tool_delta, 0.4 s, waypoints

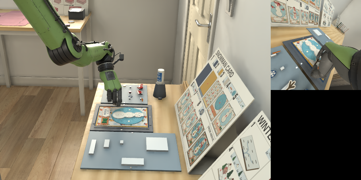R -67 622 1111, 4 100 -3, 36 -4 -93, 17, tips 17 25 106, 17 70 108, 7 44 68, -10 42 60. Base. Camera 645, 1 45 89, 100 -2 0

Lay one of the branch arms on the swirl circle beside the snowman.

R500499500500500500496t500503499i500498499m500500500r500500499 B438500501
